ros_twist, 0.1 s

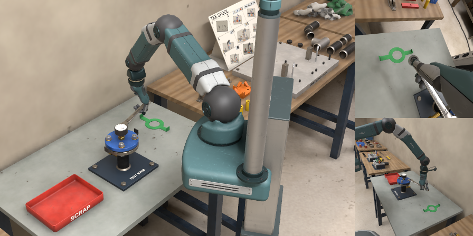R 497 -438 149, 60 3 -80, -80 -4 -60, 0, tips 65 95 80, 23 63 92, 5 57 94. Base. Camera -112 1333 1333, 19 -81 -55, -97 -23 0

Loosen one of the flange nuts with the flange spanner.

twist: {linear: {x: -0.003, y: 0.043, z: -0.006}, angular: {x: 0.00, y: 0.00, z: 0.00}}
gripper: {position: 0.000}
thumb: {thumb_x: 0.000, thumb_y: 0.000, thumb_z: 0.000}
index: {index_x: 0.000, index_y: 0.000, index_z: 0.000}
middle: {middle_x: 0.000, middle_y: 0.000, middle_z: 0.000}
cmd_vel: {linear: {x: 0.000, y: 0.000}, angular: {z: 0.00}}
